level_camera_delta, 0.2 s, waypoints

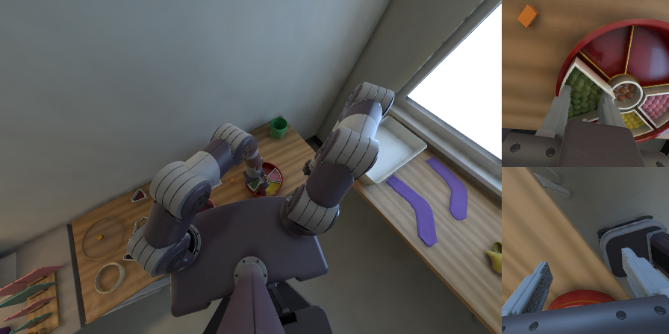R 296 810 334, 0 100 0, 10 0 -99, 94. L 12 836 326, 0 100 0, 89 0 45, 40. Base. Camera 910, 0 90 44, 100 0 0

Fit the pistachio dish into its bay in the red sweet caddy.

R500500500 L500515500500500500505 B500500500
